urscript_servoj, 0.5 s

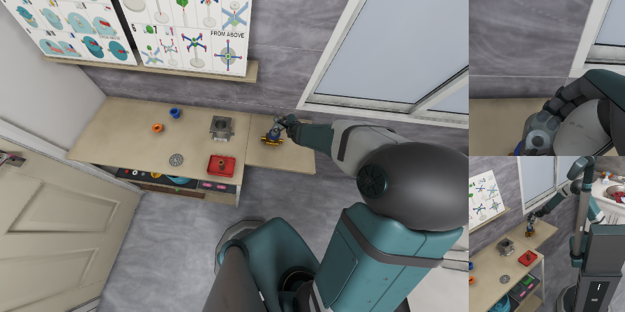R joints -56 31 111 -9 44, 371 530 131, -20 46 -86, 92 38 0, 35, tips 15 19 124, 21 69 125, 4 70 125. Torso joints 628. Base. Head 61 64. Camera -30 228 739, 21 39 -90, 88 -48 0
servoj([-0.9847, 0.5467, 1.9384, -0.1501, 0.7710])
rq_move(162)
set_thumb([0.015, 0.019, 0.124])
set_index([0.021, 0.069, 0.125])
set_middle([0.004, 0.070, 0.125])
set_torso([0.628])
set_base([0.000, 0.000, 0.0000])
set_head([1.0727, 1.1135])

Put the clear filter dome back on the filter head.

servoj([-0.9845, 0.5933, 1.9401, -0.1996, 0.7712])
rq_move(202)
set_thumb([0.016, 0.039, 0.119])
set_index([0.020, 0.055, 0.121])
set_middle([0.004, 0.062, 0.122])
set_base([0.000, 0.000, -0.0001])
